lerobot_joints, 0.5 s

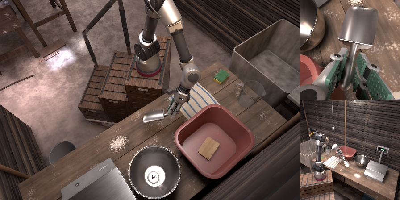R joints 38 10 138 -57 43 6, 475 -475 169, -30 -49 -82, -12 87 -48, 21. Camera 506 -1032 1233, -13 49 -86, 98 18 -5
{"j1.pos": 38.3, "j2.pos": 10.2, "j3.pos": 138.1, "j4.pos": -56.7, "j5.pos": 42.8, "j6.pos": 6.1, "grip.pos": 19}

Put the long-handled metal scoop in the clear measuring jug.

{"j1.pos": 26.2, "j2.pos": 8.0, "j3.pos": 132.1, "j4.pos": -58.7, "j5.pos": 46.0, "j6.pos": 25.9, "grip.pos": 0}
